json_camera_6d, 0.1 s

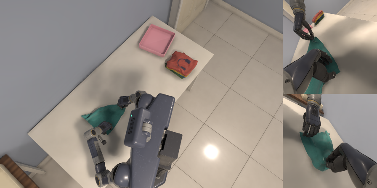R -153 104 1763, -20 41 89, -98 -2 -21, 0, tips 14 36 125, 21 50 125, 4 49 126, -13 47 121, -28 49 109. L -262 288 1743, 0 38 92, -67 69 -28, 32, tips 15 -23 125, 21 -70 126, 4 -70 126, -13 -71 122, -28 -73 110. Base. Camera 1747, 2 -41 -91
{"right": {"position": [-0.153, 0.104, 1.763], "rotation": [0.070, 0.911, -0.406, -0.978, -0.018, -0.209], "gripper": 0.000, "thumb": [0.014, 0.036, 0.125], "index": [0.021, 0.050, 0.125], "middle": [0.004, 0.049, 0.126], "ring": [-0.013, 0.047, 0.121], "little": [-0.028, 0.049, 0.109]}, "left": {"position": [-0.262, 0.288, 1.743], "rotation": [0.743, 0.618, -0.258, -0.669, 0.688, -0.281], "gripper": 0.032, "thumb": [0.015, -0.023, 0.125], "index": [0.021, -0.070, 0.126], "middle": [0.004, -0.070, 0.126], "ring": [-0.013, -0.071, 0.122], "little": [-0.028, -0.073, 0.110]}, "base": [0.000, 0.000, 0.000]}

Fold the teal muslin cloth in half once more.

{"right": {"position": [-0.153, 0.104, 1.763], "rotation": [0.069, 0.911, -0.405, -0.978, -0.018, -0.208], "gripper": 0.001, "thumb": [0.016, 0.052, 0.119], "index": [0.020, 0.040, 0.123], "middle": [0.004, 0.045, 0.124], "ring": [-0.013, 0.047, 0.121], "little": [-0.028, 0.049, 0.109]}, "left": {"position": [-0.258, 0.293, 1.757], "rotation": [0.752, 0.610, -0.249, -0.659, 0.693, -0.291], "gripper": 0.032, "thumb": [0.015, -0.023, 0.124], "index": [0.021, -0.070, 0.126], "middle": [0.004, -0.070, 0.126], "ring": [-0.013, -0.071, 0.122], "little": [-0.028, -0.073, 0.110]}, "base": [0.000, 0.000, 0.000]}
